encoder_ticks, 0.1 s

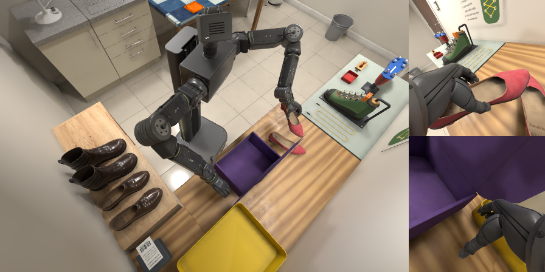R joints -8 122 -36 122 22 -11 93, 394 -437 132, 0 0 -100, 100 0 0, 81, tips 13 -10 103, 18 89 104, 3 90 105, -11 90 102, -24 88 86. L joints 106 35 -126 112 47 -71 147, 561 153 150, 28 -25 -93, -68 -73 -1, 53, tips 14 -6 105, 17 -71 106, 3 -73 105, -11 -70 102, -23 -72 92. Torso joints 715. Base. Camera 403 -634 1086, -22 37 -90, 85 53 2
1962,3432,1635,3441,2300,1921,3110,81,13,-10,103,18,89,104,3,90,105,-11,90,102,-24,88,86,3254,2447,612,3323,2580,1242,3718,53,14,-6,105,17,-71,106,3,-73,105,-11,-70,102,-23,-72,92,715,0,0,2048

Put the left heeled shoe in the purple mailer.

1962,3432,1635,3441,2300,1921,3110,81,13,-10,103,18,89,104,3,90,105,-11,90,102,-24,88,86,3304,2415,636,3381,2598,1312,3615,38,14,-33,101,17,-56,104,3,-65,104,-11,-67,102,-23,-72,92,714,0,0,2048
